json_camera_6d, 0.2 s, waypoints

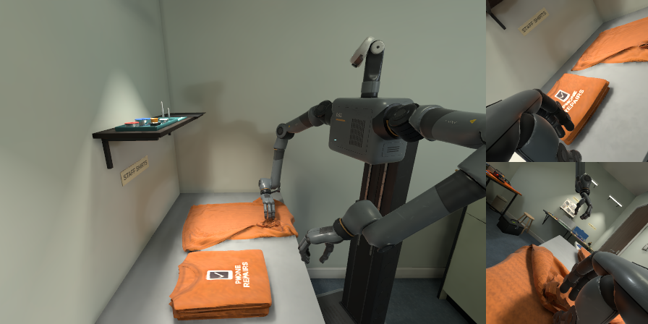R 161 316 1307, 2 99 -13, 2 -13 -99, 27, tips 17 25 123, 25 69 125, 6 68 124, -14 67 121. L 237 310 743, -6 94 33, 93 17 -31, 28, tips 17 -24 124, 26 -69 125, 6 -69 125, -15 -69 121. Base. Camera 722, -2 -96 -29
{"right": {"position": [0.161, 0.316, 1.307], "rotation": [1.000, -0.021, 0.018, 0.015, -0.132, -0.991], "gripper": 0.027, "thumb": [0.017, 0.025, 0.123], "index": [0.025, 0.069, 0.125], "middle": [0.006, 0.068, 0.124], "ring": [-0.014, 0.067, 0.121]}, "left": {"position": [0.237, 0.310, 0.743], "rotation": [0.353, -0.286, 0.891, 0.934, 0.171, -0.315], "gripper": 0.028, "thumb": [0.017, -0.024, 0.124], "index": [0.026, -0.069, 0.125], "middle": [0.006, -0.069, 0.125], "ring": [-0.015, -0.069, 0.121]}, "base": [0.000, 0.000, 0.000]}

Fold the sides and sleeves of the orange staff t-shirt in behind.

{"right": {"position": [0.161, 0.316, 1.307], "rotation": [1.000, -0.021, 0.018, 0.015, -0.132, -0.991], "gripper": 0.026, "thumb": [0.017, 0.024, 0.124], "index": [0.026, 0.068, 0.125], "middle": [0.006, 0.069, 0.125], "ring": [-0.015, 0.069, 0.121]}, "left": {"position": [0.237, 0.310, 0.743], "rotation": [0.353, -0.287, 0.891, 0.934, 0.172, -0.315], "gripper": 0.028, "thumb": [0.016, -0.024, 0.123], "index": [0.025, -0.069, 0.124], "middle": [0.006, -0.069, 0.125], "ring": [-0.014, -0.069, 0.121]}, "base": [0.000, 0.000, 0.000]}
